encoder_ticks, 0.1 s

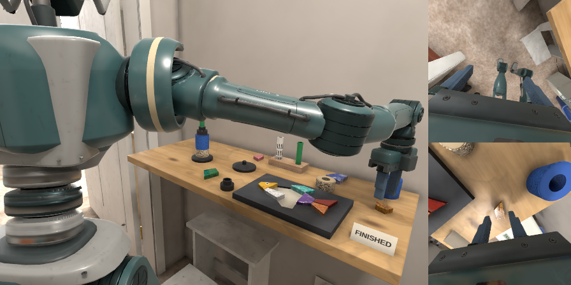R joints 121 111 -115 64 -101 89 106, 177 -750 53, 0 0 -100, 49 -87 0, 39. L joints 109 61 -98 130 -78 91 -109, 340 220 172, 0 0 -100, 4 -100 0, 110. Torso joints 408. Base. Camera -443 -354 357, 96 8 -28, 9 -100 1
3426,3306,741,2774,894,3065,3257,39,3283,2741,931,3523,1160,3081,803,110,408,0,0,2048

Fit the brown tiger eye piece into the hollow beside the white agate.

3427,3307,723,2772,901,3049,3258,39,3283,2740,931,3523,1160,3081,803,110,407,0,0,2048
